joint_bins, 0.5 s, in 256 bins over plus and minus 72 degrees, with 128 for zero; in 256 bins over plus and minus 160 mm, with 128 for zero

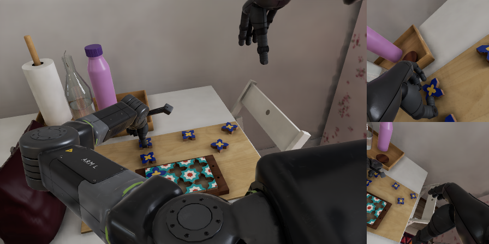R joints 130 14 -77 97 -93 102 -98, 437 22 409, 0 0 -100, 100 0 0, 96, tips 15 -12 123, 21 106 124, 4 106 125, -13 107 122, -28 104 102. L joints 90 45 -100 75 61 -46 48, 659 304 29, 0 0 -100, -100 -6 0, 23, tips 17 -21 106, 16 -74 108, 6 -43 74, -10 -40 66, -21 -39 60. Torso joints 205. Base. Camera -105 247 621, 82 -9 -57, -15 -99 -6

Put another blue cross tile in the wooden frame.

128 128 128 128 128 128 128 255 128 128 128 128 128 128 128 128 128 128 128 128 128 128 128 125 127 128 126 126 130 129 61 128 128 128 128 128 128 128 128 128 128 128 128 128 128 128 128 128 128 128
